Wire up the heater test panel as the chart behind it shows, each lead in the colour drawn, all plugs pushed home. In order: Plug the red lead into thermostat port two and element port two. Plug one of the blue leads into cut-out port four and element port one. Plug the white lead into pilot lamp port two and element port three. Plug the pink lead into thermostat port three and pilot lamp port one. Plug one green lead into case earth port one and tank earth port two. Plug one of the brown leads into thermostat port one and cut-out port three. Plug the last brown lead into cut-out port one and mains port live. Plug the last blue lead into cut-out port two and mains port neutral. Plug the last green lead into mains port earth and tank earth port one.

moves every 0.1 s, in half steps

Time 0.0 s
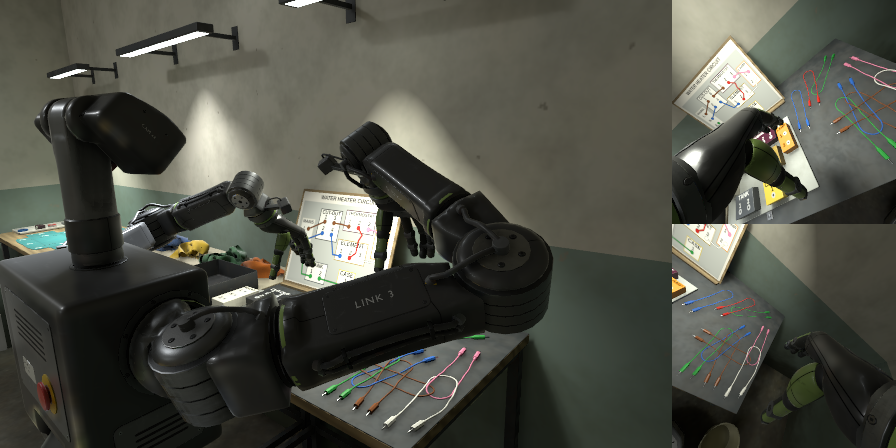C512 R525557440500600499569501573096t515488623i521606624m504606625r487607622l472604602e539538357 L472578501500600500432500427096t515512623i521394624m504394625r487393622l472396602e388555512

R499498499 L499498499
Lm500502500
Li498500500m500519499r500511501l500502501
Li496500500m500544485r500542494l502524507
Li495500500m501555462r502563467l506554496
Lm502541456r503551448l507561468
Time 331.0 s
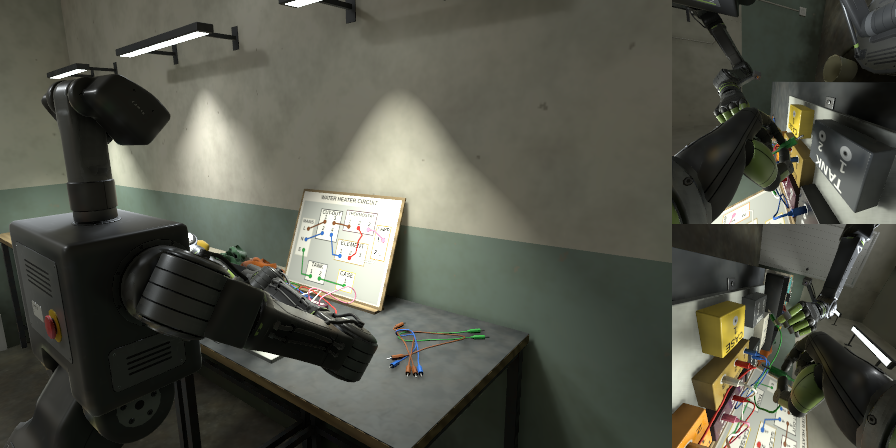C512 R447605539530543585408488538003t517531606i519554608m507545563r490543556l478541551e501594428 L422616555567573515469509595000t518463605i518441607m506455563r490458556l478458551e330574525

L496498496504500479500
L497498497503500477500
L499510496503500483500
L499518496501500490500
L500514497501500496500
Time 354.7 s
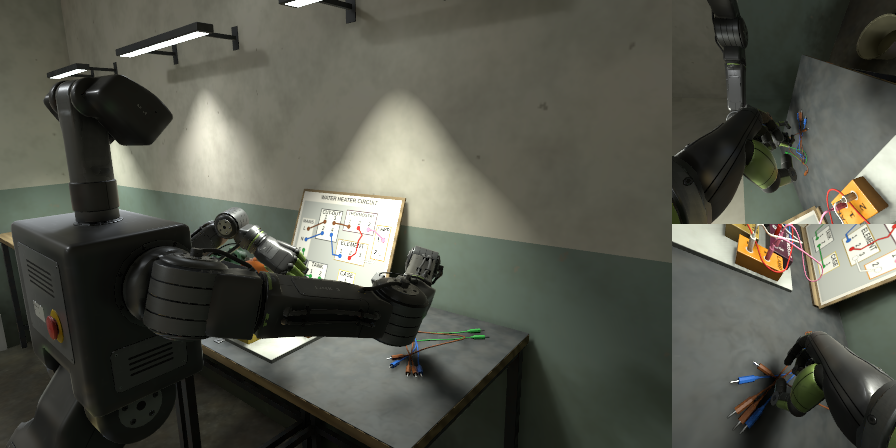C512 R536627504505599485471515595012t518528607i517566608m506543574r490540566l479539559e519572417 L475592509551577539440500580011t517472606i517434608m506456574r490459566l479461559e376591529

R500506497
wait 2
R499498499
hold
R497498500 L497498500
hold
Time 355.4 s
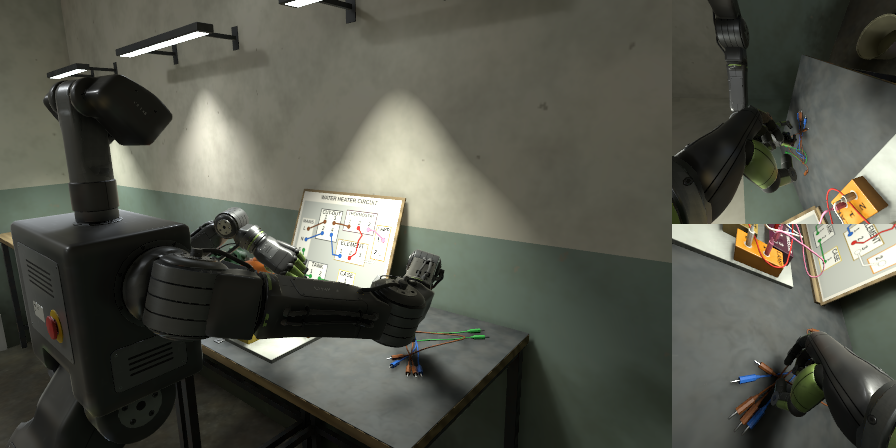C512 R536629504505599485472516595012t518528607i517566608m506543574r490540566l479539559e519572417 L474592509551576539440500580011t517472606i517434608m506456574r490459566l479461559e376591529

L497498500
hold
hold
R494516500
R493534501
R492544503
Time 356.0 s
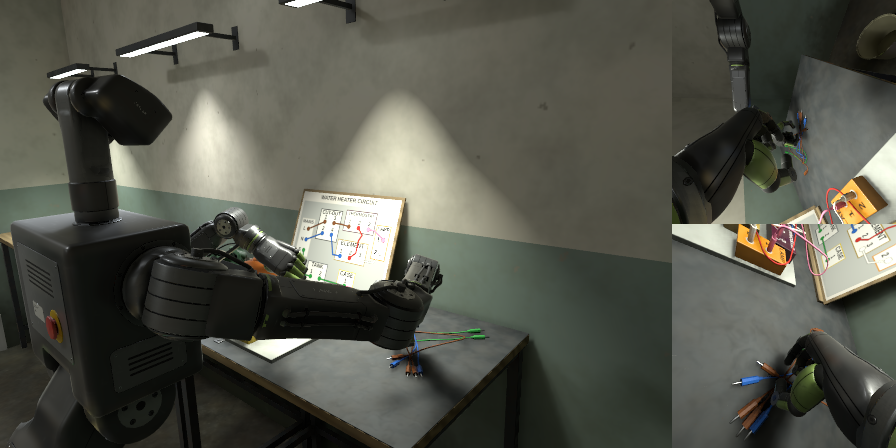C512 R535633504505599485472516595012t518528607i517566608m506543574r490540566l479539559e518574418 L474592510552576539440500580011t517472606i517434608m506456574r490459566l479461559e375591529

R493546501501502501500
R494538500
R497526497
R499510499 L499498499
hold
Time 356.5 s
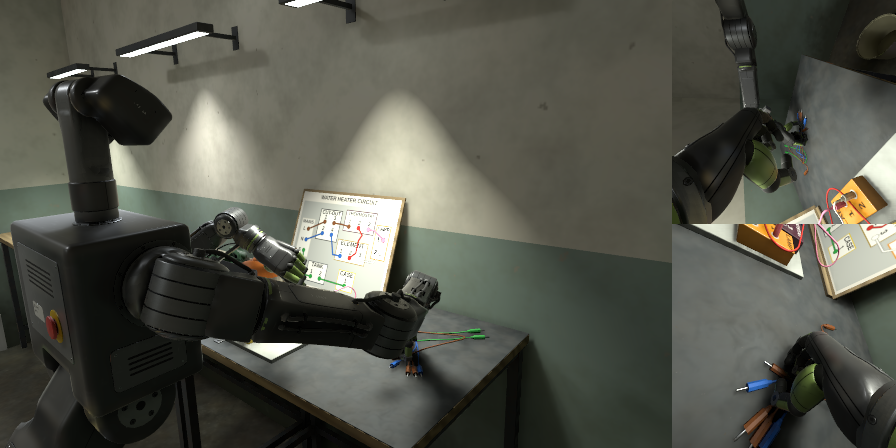C512 R534641505504599486473515595012t518528607i518566607m506543574r490540566l479539559e516578420 L474592510552576539440500580011t517472606i517434608m506456574r490459566l479461559e375591529

hold
R499498501503500500500
R499496504506500500500
R497496506509500503500
R496496507511500503500
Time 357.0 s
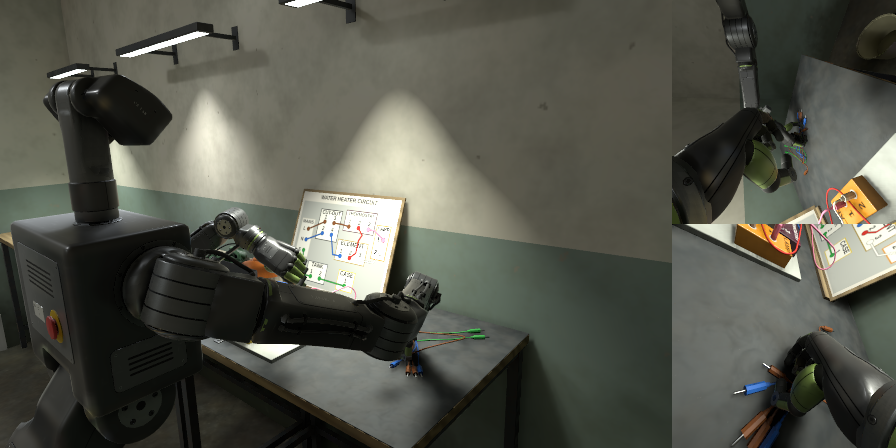C512 R534641506503599488473512595012t518528607i517566608m506543574r490540566l479539559e516579419 L474592510551577539440500580011t517472606i517434608m506456574r490459566l479461559e375591529

R496498507511500503500
R496498504510500501500
hold
hold
hold
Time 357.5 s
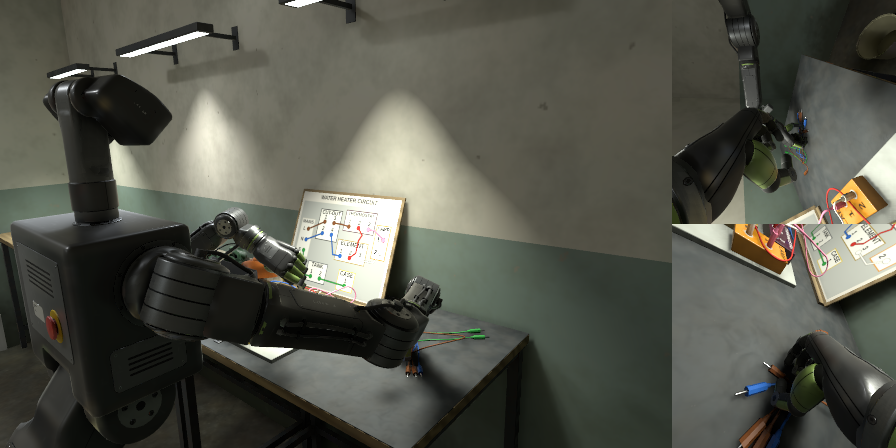C512 R534641508502600496473504596012t518528607i517566608m506543574r490540566l479539559e516581417 L474592510552576539440500580011t517472606i517434608m506456574r490459566l479461559e375591529

Rt500503500i501495500
Rt500501500
Ri501495500
Ri500495500
Rt500499500i500495500
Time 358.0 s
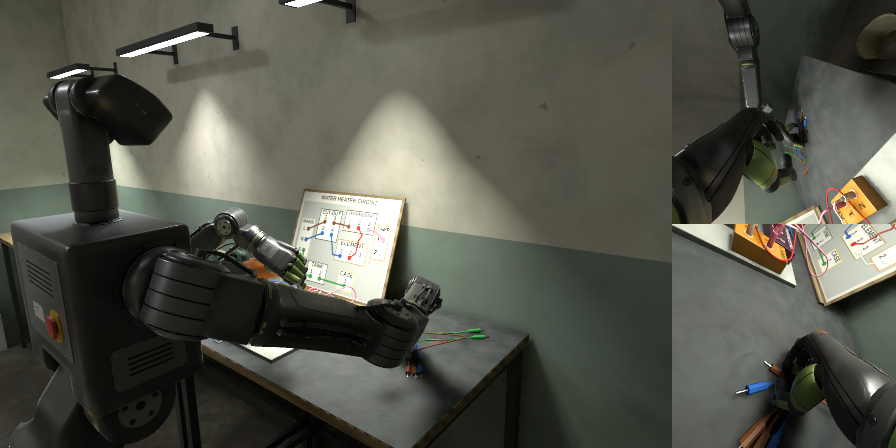C512 R534641508502600496473504596008t518529607i518561608m506543574r490540566l479539559e516581417 L474592510552576539440500580011t517472606i517434608m506456574r490459566l479461559e375591529

Ri501495500
Ri501494500
Ri501494500
Ri500495499
Ri501495499
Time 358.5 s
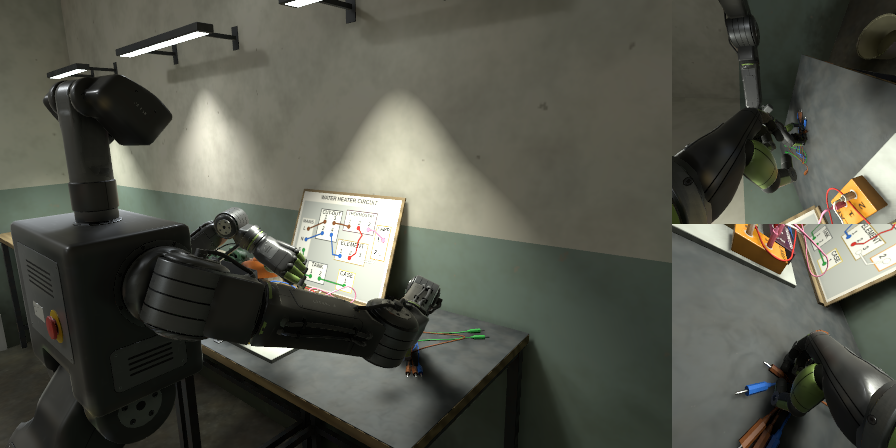C512 R534641508502600496473504596005t518528607i519552608m506543574r490540566l479539559e516581417 L474592510552576539440500580011t517472606i517434608m506456574r490459566l479461559e375591529

R499498499t500501500i500497499
Rt500504499i500497498m500500499
Rt500507498i500496497m501500497r500500498l500501498
Rt500507497i501494496r500500497l501500497
R497500500501500501500t501507497m500500497l501500497
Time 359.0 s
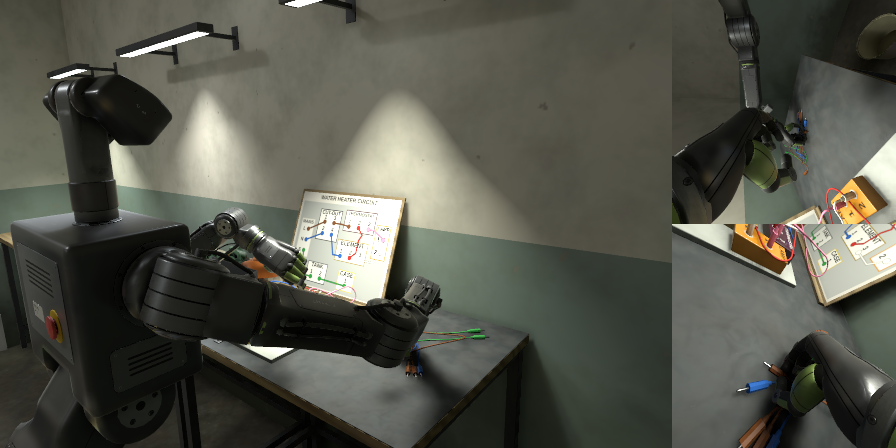C512 R534641508502600496473504596002t518531607i519553609m507543572r490540564l479539557e516580417 L474592510552576539440500580011t517472606i517434608m506456574r490459566l479461559e375591529

R499502501504500501500i502491495m500500497r500500497l501501497
R497504503506500500500t500506496m500500497r500500497l500500498
R497506503506500500500i502490494m500500497l500500498
R497506503504498501500m500500497r500500497l500500498
hold
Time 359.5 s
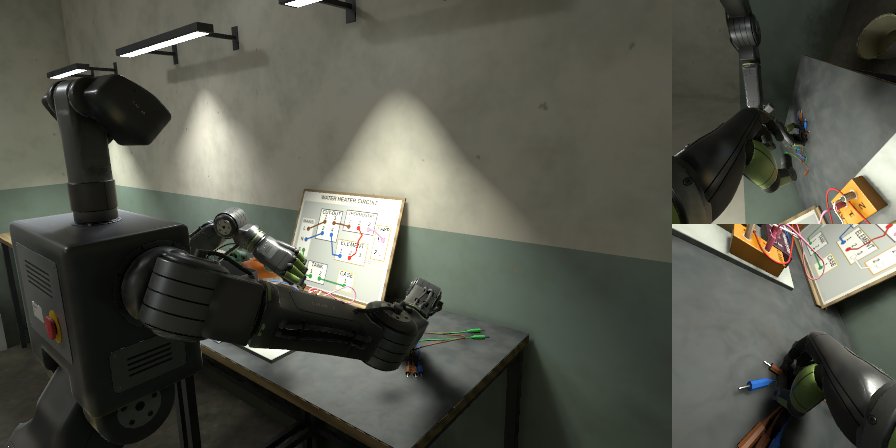C512 R533641509500600500472500596000t519533607i520553609m507543567r491540560l479539554e516582417 L474592509552576539440500580011t517472606i517434608m506456574r490459566l479461559e375591529

R497506500m500500497r500501497l500501498
R496506499500500500500
hold
Rt500505497m500501498r499501499l500501499
hold
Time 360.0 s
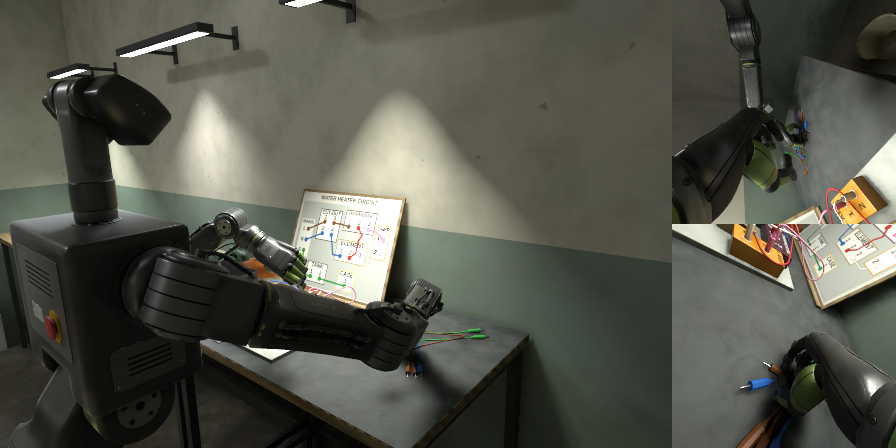C512 R533641509500600500472500596001t518533607i520553609m507544563r490541557l479541551e515582417 L474592510552576539440500580011t517472606i517434608m506456574r490459566l479461559e375591529

hold
R497486497t500507496i501488493m500501500r500502499l500501500
R499466499t501511494i502485490
R500442500501500496500t501512493i503484489e517472491
R503426500503500494500i503484489e520464489
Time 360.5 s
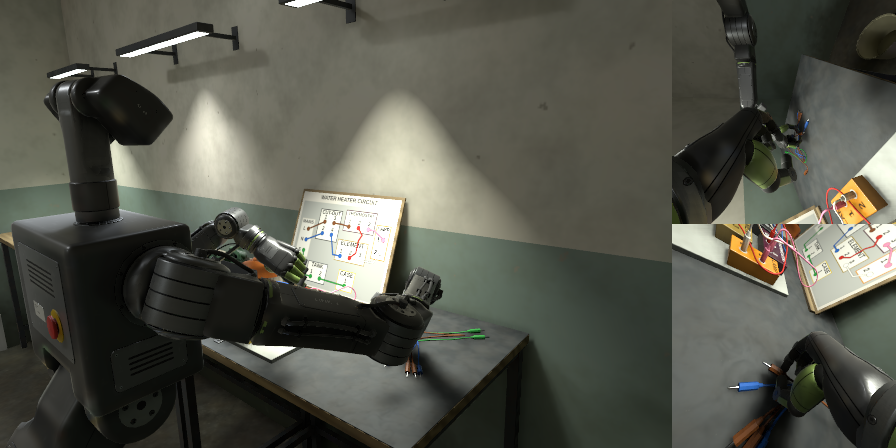C512 R534633509502600501472500596001t518533607i519553610m507545563r490543556l478542551e518579415 L474592510552576539440500580011t517472606i517434608m506456574r490459566l479461559e375591529

R508418500504498490500
R514416500505496483500
R518412501505496477500
R520410503507496476500
R518408504507496476500
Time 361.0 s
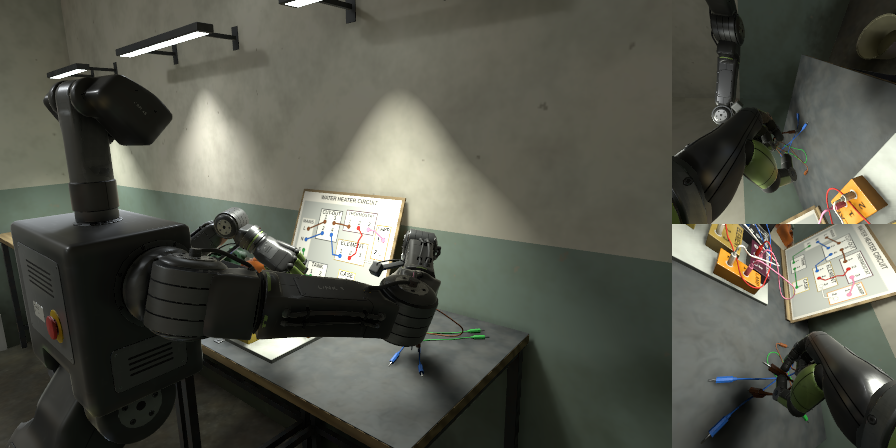C512 R539609510520598507469500595001t518533608i519553610m507545563r490543556l478542551e522569411 L474592510552576539440500580011t517472606i517434608m506456574r490459566l479461559e375591529

R516408501507496476500
R510408501507496479500e510454493
R507408499507496482500
R503406500505496483500
R499408499505496483500
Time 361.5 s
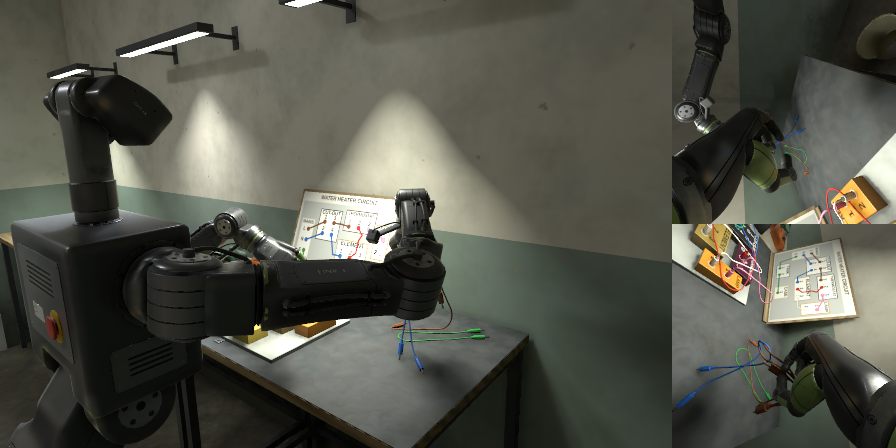C512 R543586511536592513465500594001t518533608i519553610m507545563r490543556l478542551e525557409 L474592510551576539440500580011t517472606i517434608m506456574r490459566l479461559e375591529

R499408499505498483500 L499498499
R499406499505498483500
R496406499507496484500
R496408499506496486500
R497408497504498484500e494454509
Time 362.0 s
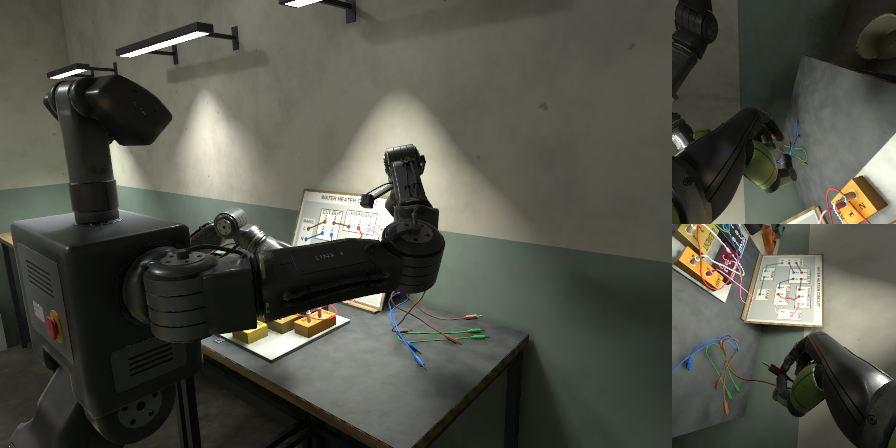C512 R543561511549585520463500593001t518533608i519553610m507545563r490543556l478542551e525547410 L474592510552576539440500580011t517472606i517434608m506456574r490459566l479461559e375591529

R497408500507498484500e494450506
R496408499507496484500
R497408497507496484500
R497408497507498484500
R499406499507498484500
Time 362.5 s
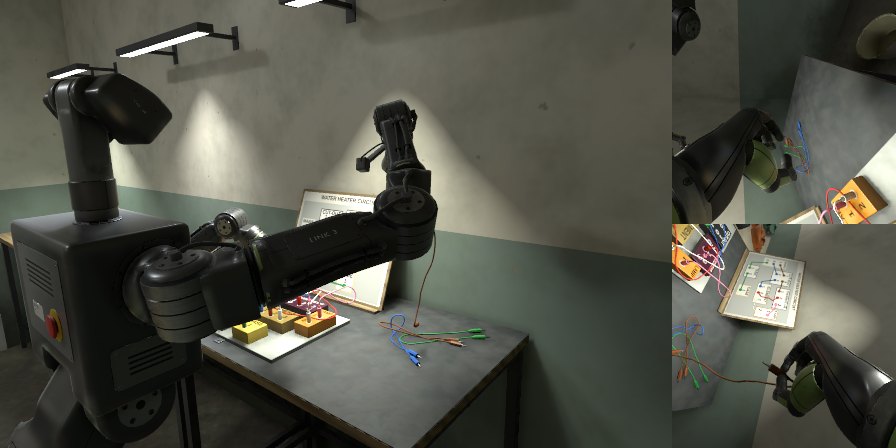C512 R543536512560575526460500592001t518533608i519553610m507545563r490543556l478542551e523534411 L474592510551576539440500580011t517472606i517434608m506456574r490459566l479461559e375591529

R497406500507496484500
R497408497507498484500
R497408497507498484500
R497406497507496484500
R496408499507496484500e473450513
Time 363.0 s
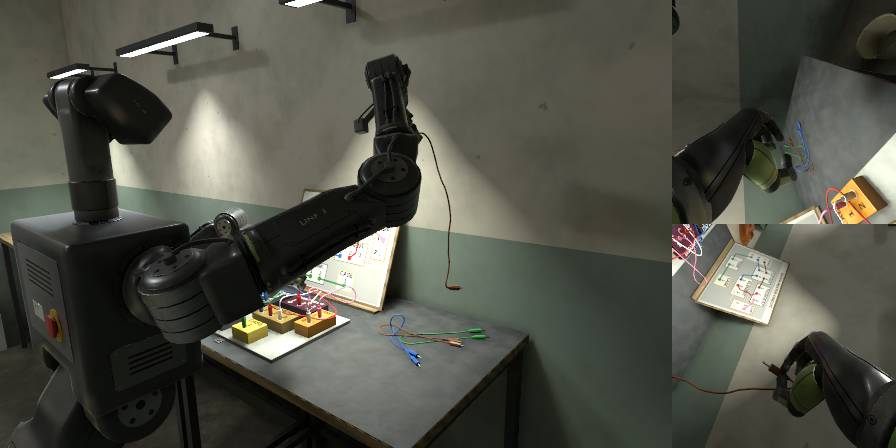C512 R543507512570563534457500590001t518533608i519553610m507545563r490543556l478542551e518522415 L474592510551576539440500580011t517472606i517434608m506456574r490459566l479461559e375591529

R497408497507498484500
R497408497507498484500
R496412499507498484500
R497430497507498487500
R497452497506498491500
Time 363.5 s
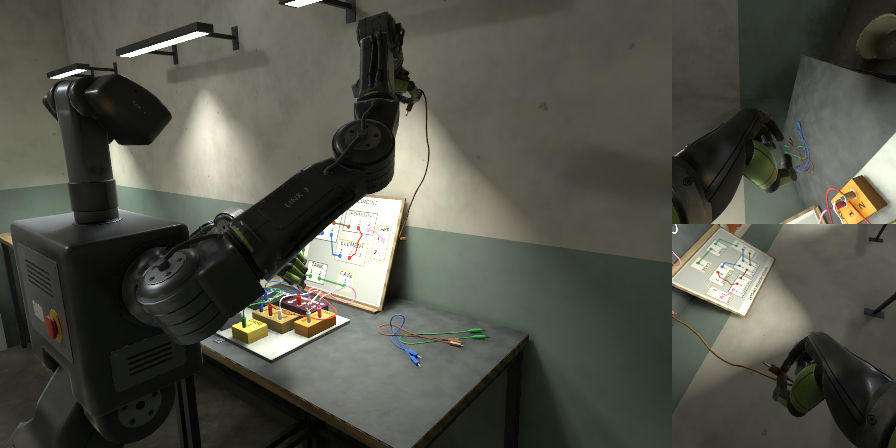C512 R543487512577552538455500589001t518533608i519553610m507545563r490543556l478542551e509510419 L474592510552576539440500580011t517472606i517434608m506456574r490459566l479461559e375591529

R500474497
hold
hold
hold
hold
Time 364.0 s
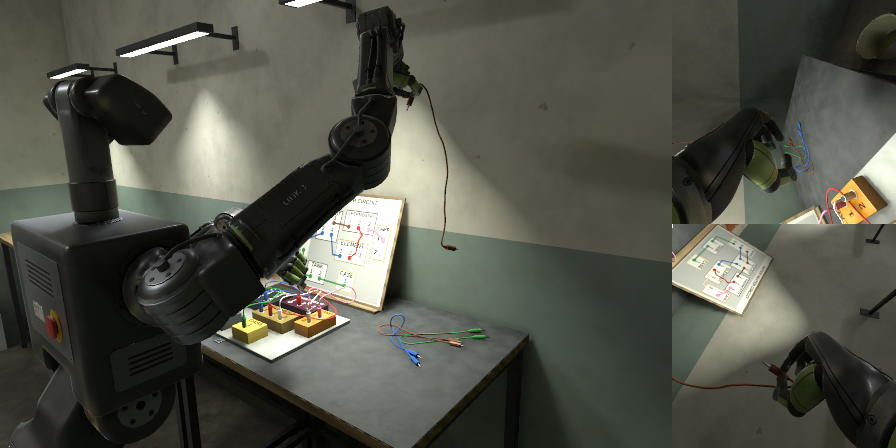C512 R544484512577550539455500589001t518533607i519553610m507545563r490543556l478542551e508509419 L474592510552576539440500580011t517472606i517434608m506456574r490459566l479461559e375591529

hold
hold
R497498497
hold
hold
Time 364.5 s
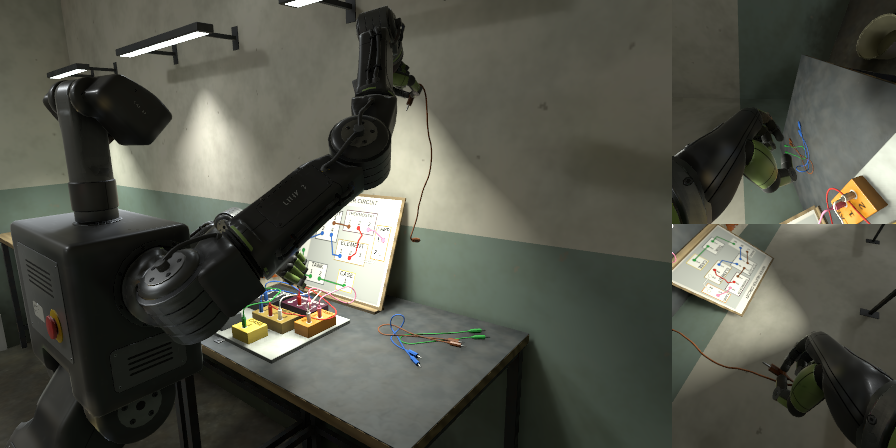C512 R543484512577550539455500589001t518533607i519553610m507545563r490543556l478542551e508509419 L474592510552576539440500580011t517472606i517434608m506456574r490459566l479461559e375591529

hold
hold
hold
hold
hold
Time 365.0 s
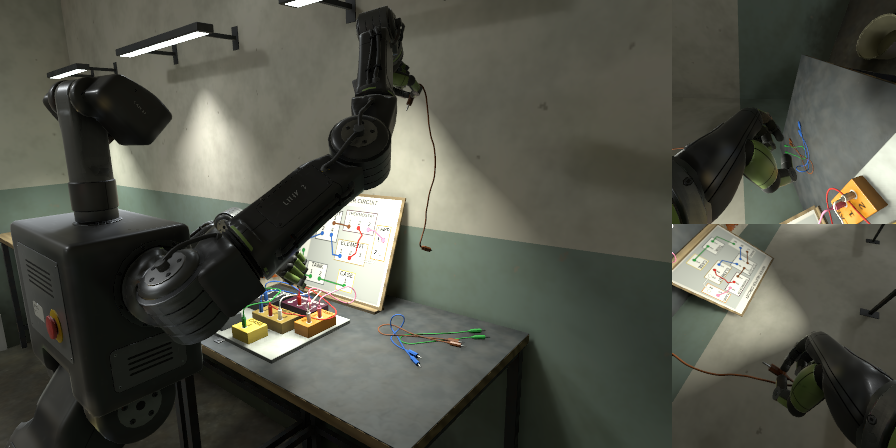C512 R543484512577550539455500589001t518533607i519553610m507545563r490543556l478542551e508509419 L474592510552576539440500580011t517472606i517434608m506456574r490459566l479461559e375591529

hold
hold
hold
hold
hold
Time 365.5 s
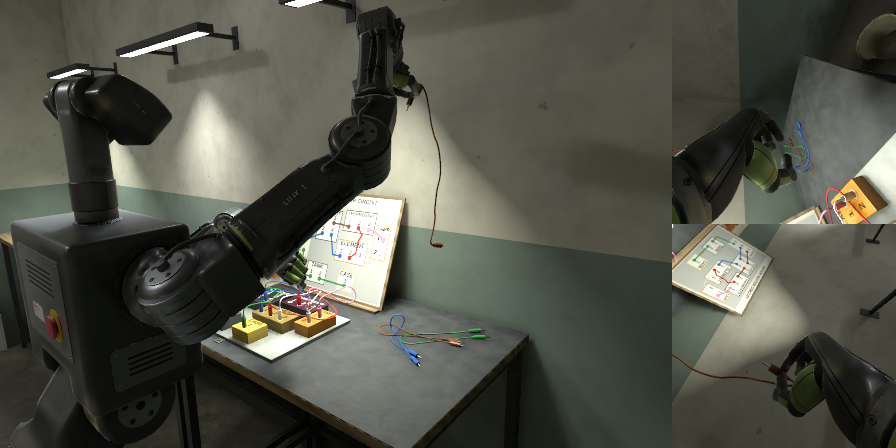C512 R543484512577550539455500589001t518533607i519553610m507545563r490543556l478542551e508509419 L474592510552576539440500580011t517472606i517434608m506456574r490459566l479461559e375591529

hold
hold
hold
hold
hold
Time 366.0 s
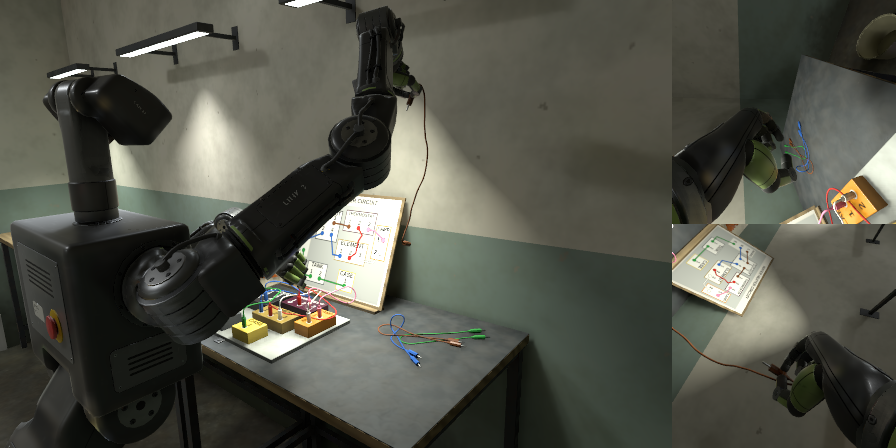C512 R543484512577550539455500589001t518533607i519553610m507545563r490543556l478542551e508509419 L474592510552576539440500580011t517472606i517434608m506456574r490459566l479461559e375591529

hold
hold
hold
hold
hold
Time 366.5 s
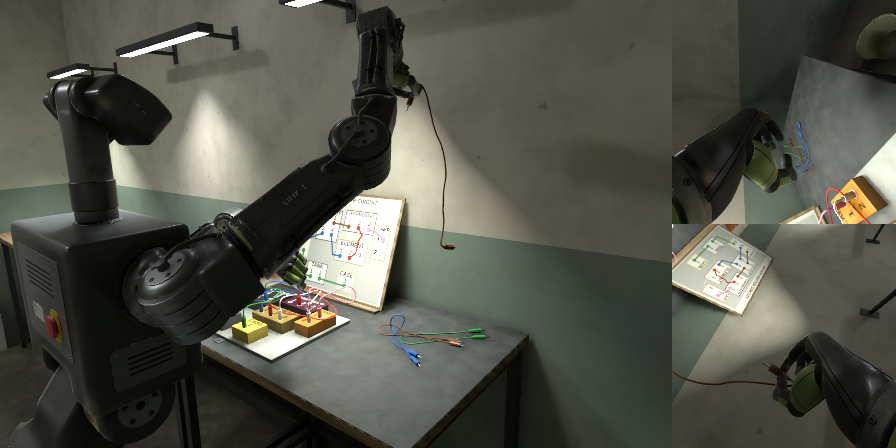C512 R543484512577550539455500589001t518533607i519553610m507545563r490543556l478542551e508509419 L474592510552576539440500580011t517472606i517434608m506456574r490459566l479461559e375591529

hold
hold
hold
hold
hold
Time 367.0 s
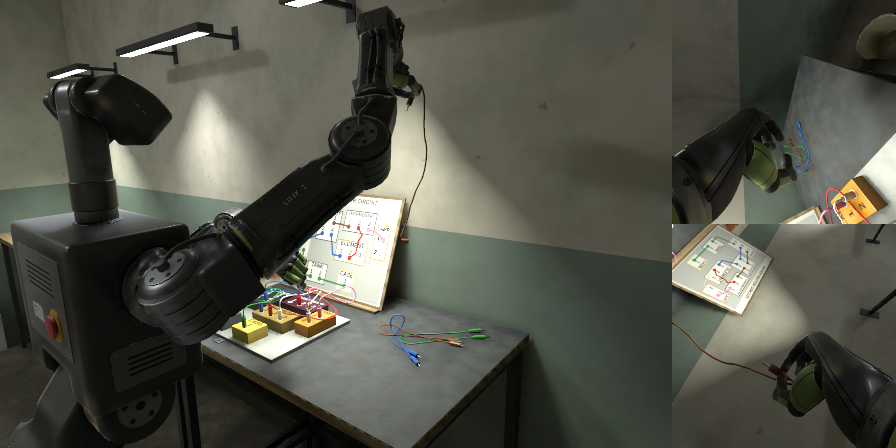C512 R543484512577550539455500589001t518533607i519553610m507545563r490543556l478542551e508509419 L474592510552576539440500580011t517472606i517434608m506456574r490459566l479461559e375591529

hold
hold
hold
hold
hold
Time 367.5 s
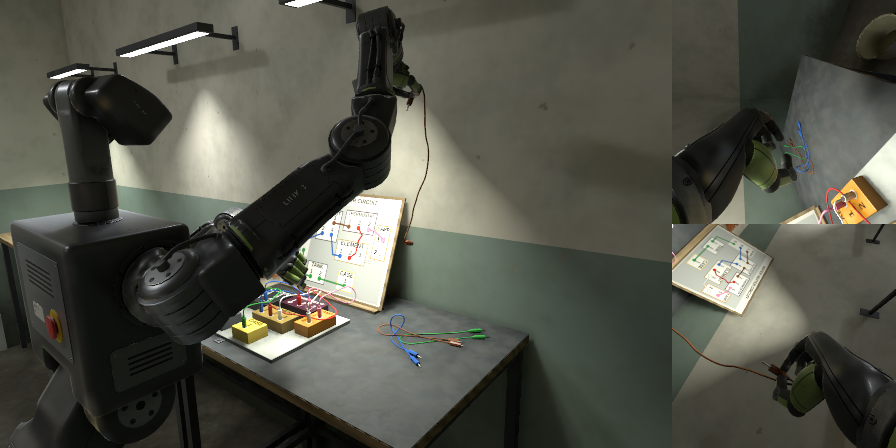C512 R543484512577550539455500589001t518533607i519553610m507545563r490543556l478542551e508509419 L474592510552576539440500580011t517472606i517434608m506456574r490459566l479461559e375591529

hold
hold
hold
hold
hold
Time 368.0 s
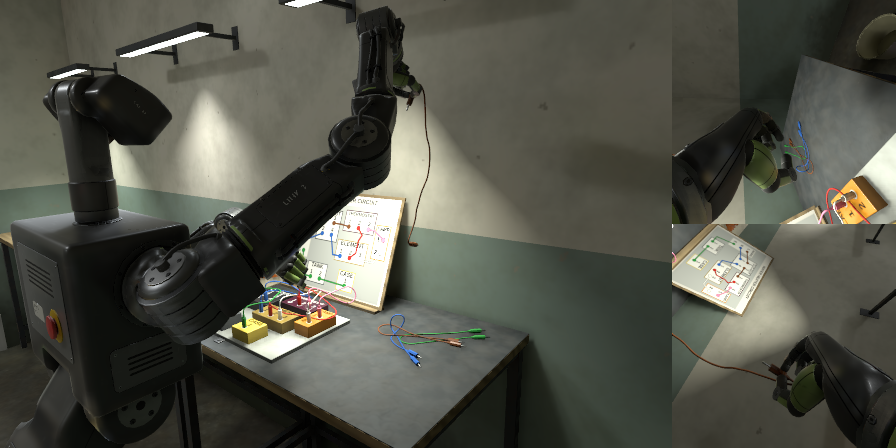C512 R543484512577550539455500589001t518533607i519553610m507545563r490543556l478542551e508509419 L474592510552576539440500580011t517472606i517434608m506456574r490459566l479461559e375591529

hold
hold
hold
hold
hold
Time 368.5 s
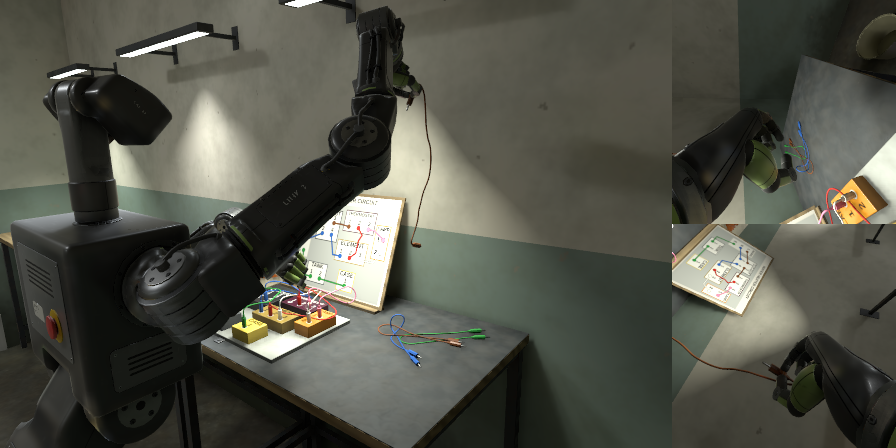C512 R543484512577550539455500589001t518533607i519553610m507545563r490543556l478542551e508509419 L474592510552576539440500580011t517472606i517434608m506456574r490459566l479461559e375591529

hold
hold
hold
hold
hold
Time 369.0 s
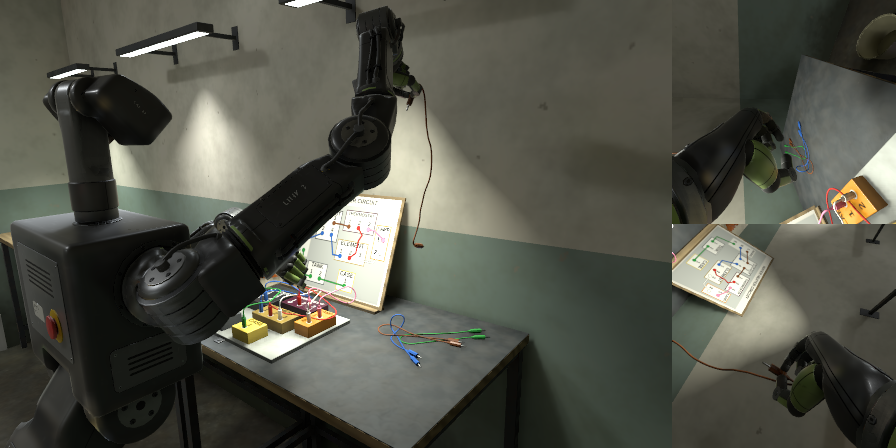C512 R543484512577550539455500589001t518533607i519553610m507545563r490543556l478542551e508509419 L474592510552576539440500580011t517472606i517434608m506456574r490459566l479461559e375591529

hold
hold
hold
hold
hold
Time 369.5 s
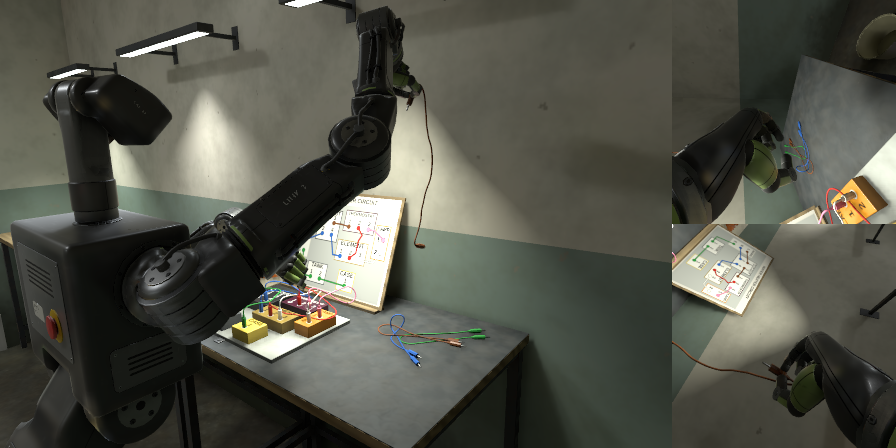C512 R543484512577550539455500589001t518533607i519553610m507545563r490543556l478542551e508509419 L474592510552576539440500580011t517472606i517434608m506456574r490459566l479461559e375591529

hold
hold
hold
hold
hold
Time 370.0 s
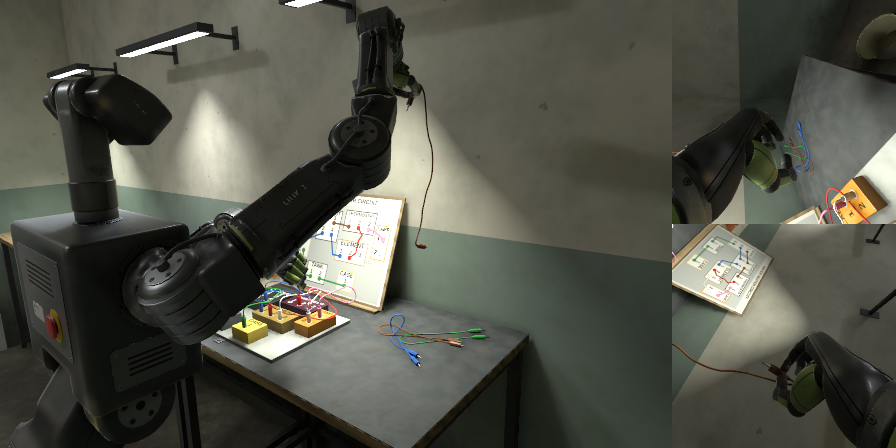C512 R543484512577550539455500589001t518533607i519553610m507545563r490543556l478542551e508509419 L474592510552576539440500580011t517472606i517434608m506456574r490459566l479461559e375591529

hold
hold
hold
hold
hold
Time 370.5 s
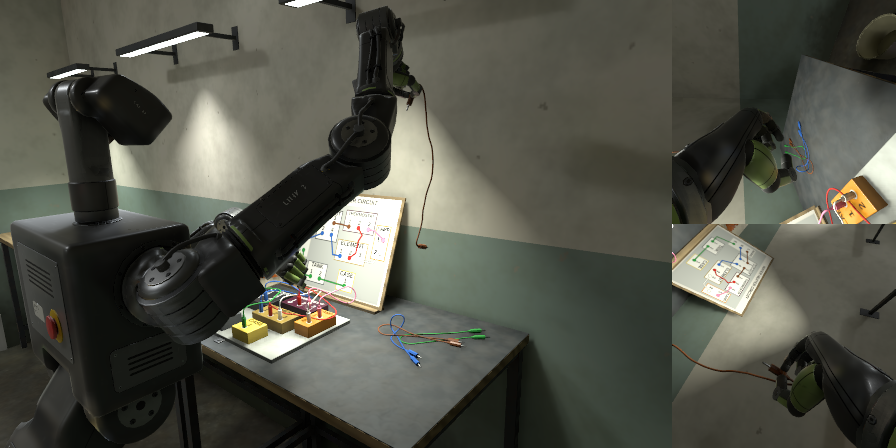C512 R543484512577550539455500589001t518533607i519553610m507545563r490543556l478542551e508509419 L474592510552576539440500580011t517472606i517434608m506456574r490459566l479461559e375591529

hold
hold
hold
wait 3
R496498496 L499498499499500501500
R489498494500498500500 L496500507497502506500
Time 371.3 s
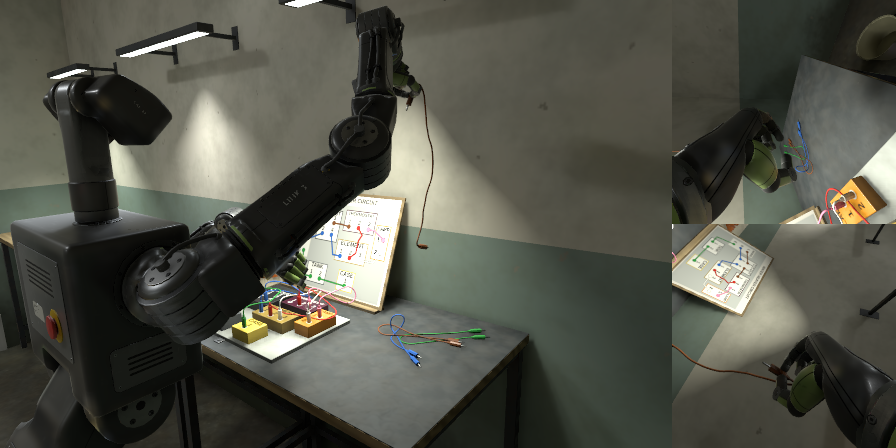C512 R543484512577550539455500589001t518533607i519553610m507545563r490543556l478542551e508509419 L474592510551577538440500580011t517472606i517434608m506456574r490459566l479461559e376591529

R482498493499496501500t500511493i503485489 L493500516494504511500
R470498490499494504500 L489502528489504517500
R460498489499492504500t500510494i503486490 L485502538483506523500
R457498489496492504500 L481502543483508526500
R455500489497492506500 L482502544483508528500
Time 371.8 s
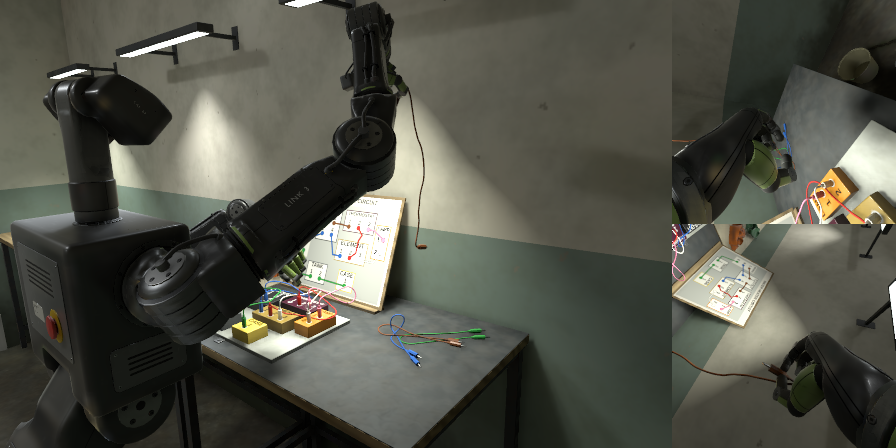C512 R534484510573554543449500586001t518533607i519553610m507545563r490543556l478542551e509509417 L470594519537590524445500583011t517472606i517434608m506456574r490459566l479461559e377586531

R446508486496488507500 L482502544483508528500
R440522484496488507500e515512484 L483502543485508527500
R429538484494486509500e521520479 L483502543486508528500
R421552481493484510500 L485502541486508528500
R416558480493482510500 L483502540486506528500
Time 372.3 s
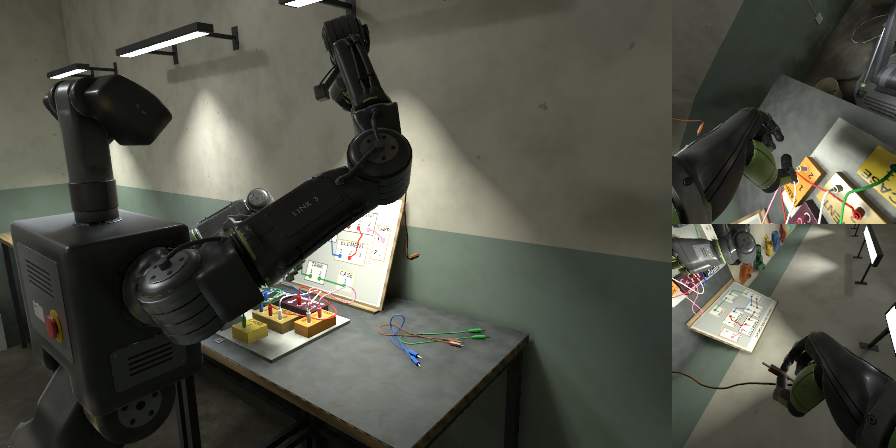C512 R517492506564560548439500579001t518533607i519553610m507545563r490543556l478542551e514513413 L465595529515598508451500587011t517472606i517434608m506456574r490459566l479461559e384578534

R414558480492482509500 L485502535487506524500
R412558481492482509500 L488502527492506517500
R414558480490482510500 L492500517496504513500
R415558481490482510500
R419558482492482509500
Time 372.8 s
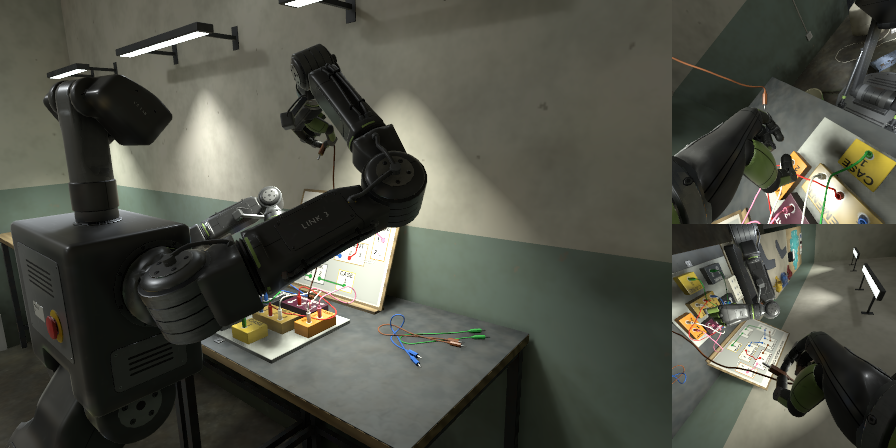C512 R491511501548570553425501567001t518533607i519553610m507545563r490543556l478542551e519522411 L461596535500600500455500589011t517472606i517434608m506456574r490459566l479461559e390574534

R429560484493486507500e510524498 L499498499500500500500
R439558485493488507500 L499498499
R448558488494488506500
R455558489496490504500
R459556490494492503500
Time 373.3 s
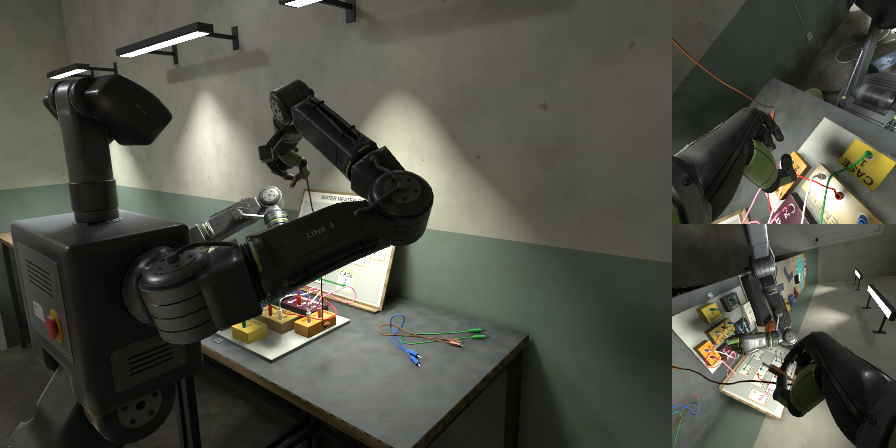C512 R476526498539574554419500559001t518533607i519553610m507545563r490543556l478542551e521529412 L461596535500600500455500589011t517472606i517434608m506456574r490459566l479461559e390574534

R462552490494492503500
R470538493497494503500
R480528495499496501500
R494530497499498501500t501509495
R504538499
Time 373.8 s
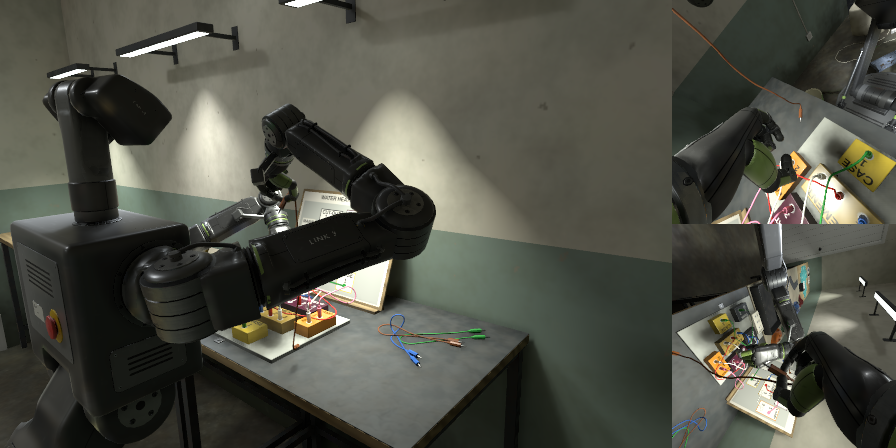C512 R470539496535577554416500555001t518533607i519553610m507545563r490543556l478542551e522534413 L461596535500600500455500589011t517472606i517434608m506456574r490459566l479461559e390574534

R510550501
R514560503
R523564503
R534560505
R554550514e510538473
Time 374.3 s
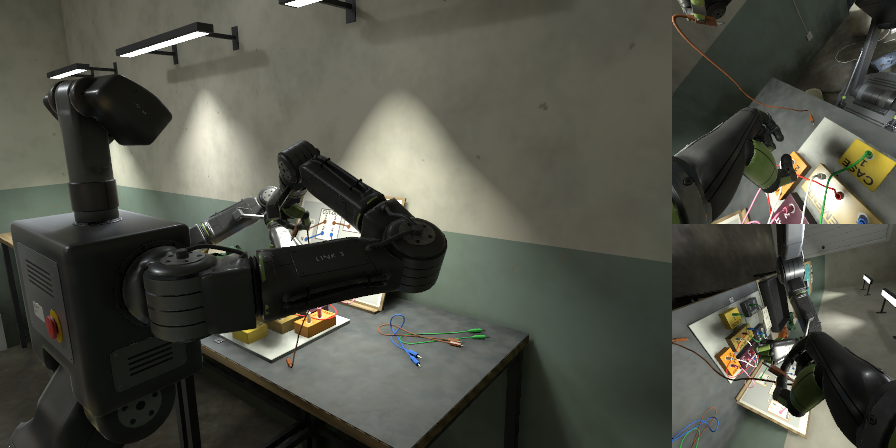C512 R477556498535577554416500555001t518533607i519553610m507545563r490543556l478542551e525546408 L461596535500600500455500589011t517472606i517434608m506456574r490459566l479461559e390574534

R572540521e508530469
R581534520
R582532519
R582532522500500500500
R581536523497500500500
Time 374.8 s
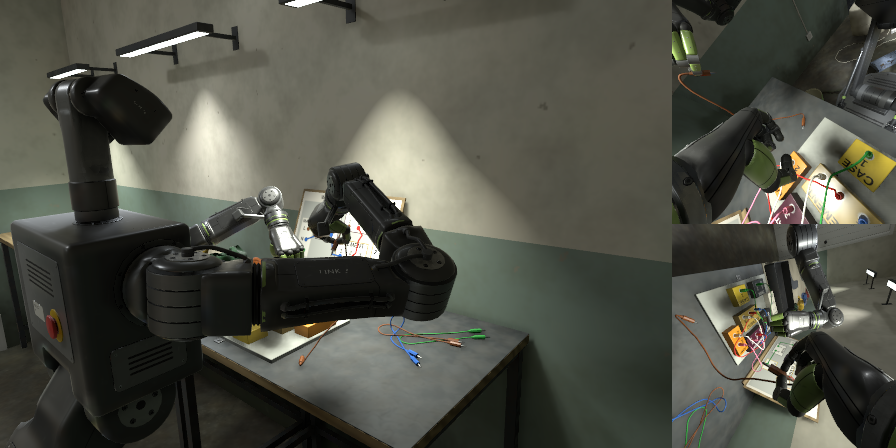C512 R500566505535577553416500555001t518533607i519553610m507545563r490543556l478542551e527554402 L461596535500600500455500589011t517472606i517434608m506456574r490459566l479461559e390574534

R579542522494500503500
R578548520493500504500
R574556519492500506500
R571562519490500507500
R568566519489500509500
